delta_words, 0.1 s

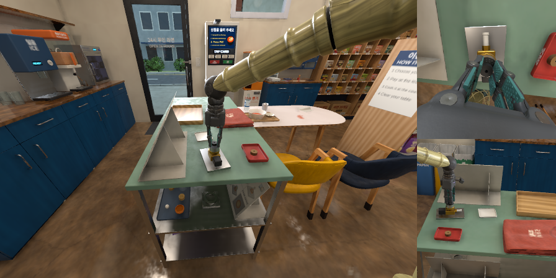R 27 333 540, -1 100 0, 100 1 -7, 23. Camera 441, 0 51 86, 100 0 0

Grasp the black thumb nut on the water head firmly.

R left 1 away 1 cw 30 close 10
